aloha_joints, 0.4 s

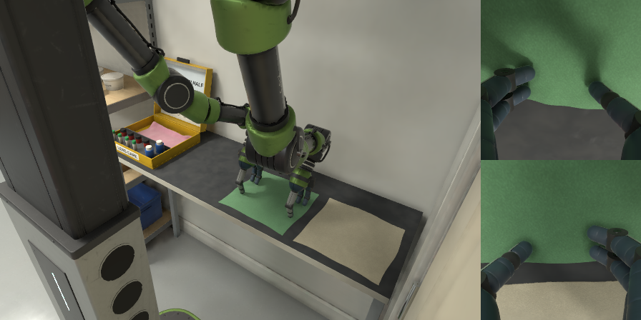R joints -6 17 56 4 -113 6, 476 -169 17, 1 0 -100, 100 0 1, 58, tips 0 -39 145, 12 35 146, -12 37 147. L joints -23 27 42 15 -105 22, 479 23 17, 1 0 -100, -100 0 -1, 58, tips 0 38 146, 12 -34 146, -12 -39 147. Torso joints 779. Base. Camera -290 -486 718, 68 49 -54, 59 -81 2
[-0.400, 0.463, 0.733, 0.261, -1.832, 0.385, 0.46, 0.000, 0.038, 0.146, 0.012, -0.034, 0.146, -0.012, -0.039, 0.147, -0.112, 0.304, 0.980, 0.076, -1.969, 0.112, 0.46, 0.000, -0.039, 0.145, 0.012, 0.035, 0.146, -0.012, 0.037, 0.147, 0.779, 0.000, 0.000, 0.000]

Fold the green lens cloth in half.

[-0.400, 0.478, 0.699, 0.260, -1.823, 0.382, 0.27, 0.000, 0.023, 0.144, 0.012, -0.022, 0.145, -0.012, -0.028, 0.146, -0.111, 0.303, 0.975, 0.075, -1.960, 0.112, 0.40, 0.000, -0.041, 0.145, 0.012, 0.023, 0.146, -0.012, 0.034, 0.147, 0.778, 0.000, 0.000, 0.000]
